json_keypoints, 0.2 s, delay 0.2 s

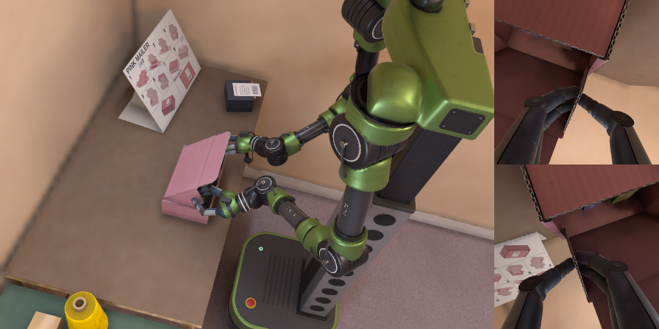R 438 -137 137, 94 15 -31, -7 96 26, 0, tips 0 -9 144, 12 4 145, -12 8 146. L 440 92 134, 94 -16 -31, 8 96 -26, 0, tips 0 8 144, 12 -4 144, -12 -10 145. Base. Camera 303 877 1372, 0 -62 -79, -97 -19 14
{"right": {"points": [325.4, -155.0, 174.0, 438.8, -146.6, 134.4, 437.4, -127.3, 139.5], "thumb": [0.0, -9.2, 144.3], "index": [11.5, 3.9, 144.6], "middle": [-11.5, 8.1, 146.1]}, "left": {"points": [327.3, 111.5, 171.7, 440.5, 101.9, 131.7, 438.9, 82.6, 136.9], "thumb": [0.0, 8.2, 144.1], "index": [11.5, -4.2, 144.5], "middle": [-11.5, -10.3, 145.3]}, "base": [0.0, 0.0, 0.000]}

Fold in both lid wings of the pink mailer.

{"right": {"points": [315.2, -155.6, 189.5, 427.2, -150.5, 144.2, 425.0, -122.7, 151.0], "thumb": [0.0, -15.0, 144.4], "index": [11.5, 11.1, 145.0], "middle": [-11.5, 14.5, 146.1]}, "left": {"points": [319.5, 114.6, 187.8, 431.5, 107.2, 142.6, 428.2, 77.2, 150.1], "thumb": [0.0, 16.1, 144.5], "index": [11.5, -13.2, 145.5], "middle": [-11.5, -18.0, 146.1]}}
